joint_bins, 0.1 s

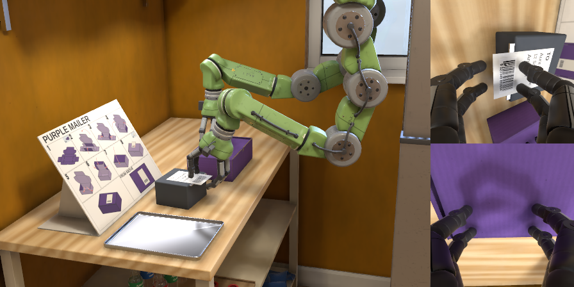R joints -17 9 45 55 129 134 56, 556 -52 91, 5 1 -100, -3 100 0, 81, tips 19 -48 147, 18 48 146, -18 47 147, -18 -48 147. L joints 16 -18 24 113 149 118 -58, 464 267 84, 42 -4 -90, 90 -8 43, 44, tips 19 30 147, 18 -30 147, -18 -30 147, -18 30 147. Torso joints 728. Base. Camera -104 1612 656, 35 -89 -31, -93 -35 -4

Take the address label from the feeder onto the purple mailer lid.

128 128 128 128 128 128 128 160 128 128 128 128 128 128 128 128 128 128 128 128 128 128 128 128 128 128 128 88 128 128 128 128 128 128 128 128 128 128 128 128 128 128 128 128
